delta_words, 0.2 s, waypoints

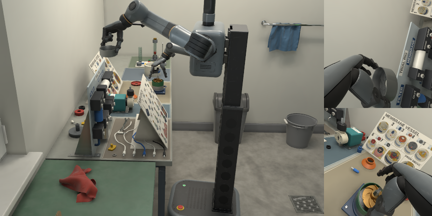R -20 832 2391, 3 98 -17, -99 0 -15, 70, tips 16 -12 122, 29 105 124, 6 44 75, -13 40 67. L -241 433 1639, -27 90 -33, 85 7 -52, 51, tips 17 -2 124, 28 -95 125, 6 -45 63, -14 -43 56. Base. Camera 949, 1 41 91, 100 -1 0

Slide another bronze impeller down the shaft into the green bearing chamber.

R right 3 away 4 tipaway 1 tipright 2 close 21t501517502i498485502m500500501r500500500 L up 1 close 15t503476500i498522500m500500500r500500500 B500500500
